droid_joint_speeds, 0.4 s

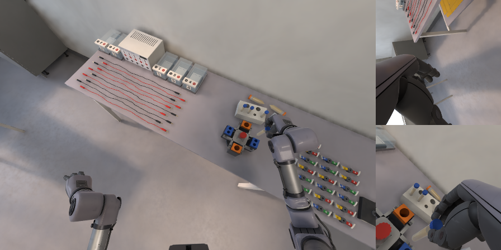R joints -7 28 121 11 -77 31, 443 -393 256, 3 1 -100, 96 -28 2, 14, tips 15 31 124, 22 61 125, 5 61 125, -12 43 56, -28 40 51. L joints -40 15 137 -35 -85 0, 189 449 262, -34 69 -64, -94 -21 27, 96, tips 15 12 123, 26 -105 124, 5 -106 125, -16 -106 122, -40 -102 103. Torso joints 649. Base. Camera 216 -2 916, 36 -1 -93, -3 -100 0

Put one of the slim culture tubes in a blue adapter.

[-0.34, 0.03, 0.19, -0.08, 0.14, 0.09, 1.00, 0.000, 0.000, 0.000, 0.000, 0.000, 0.000, 0.000, 0.000, 0.000, 0.000, 0.000, 0.000, 0.000, 0.000, 0.000, 0.00, 0.00, 0.00, 0.00, 0.00, 0.00, 0.00, 0.000, 0.000, 0.000, 0.000, 0.000, 0.000, 0.000, 0.000, 0.000, 0.000, 0.000, 0.000, 0.000, 0.000, 0.000, 0.000, 0.000, 0.000, 0.000]
